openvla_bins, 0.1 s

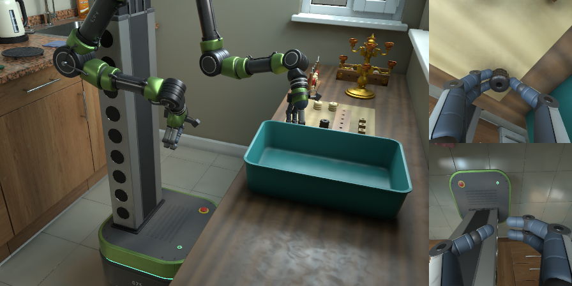R -145 8 1346, -15 86 49, -29 43 -85, 19, tips 0 -19 130, 12 18 131, -12 17 130. L 293 -56 1381, -3 89 46, 17 46 -87, 26, tips 0 22 145, 12 -21 146, -12 -22 146. Base. Camera 1376, 3 -89 -46

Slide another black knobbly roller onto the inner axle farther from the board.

128 128 128 128 128 128 39 128 128 128 128 128 128 128 128 128 129 127 128 128 128 128 24 128 128 128 128 128 128 128 128 128 128 128 128
